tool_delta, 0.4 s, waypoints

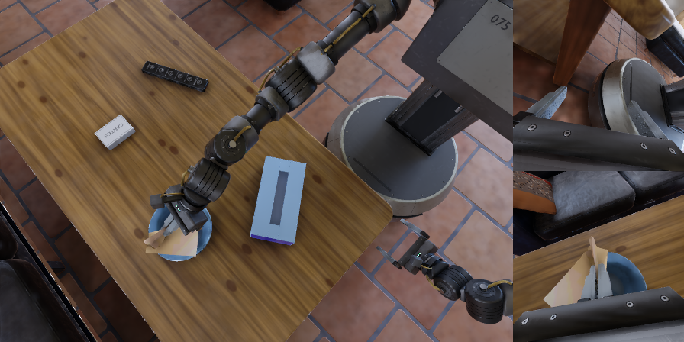R -210 730 101, -57 71 -41, -58 0 81, 2. L 475 964 113, -42 60 68, 62 -35 70, 110. Camera 1308, 2 94 33, 100 -2 0

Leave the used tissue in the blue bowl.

R457511535502500497499 L500500500
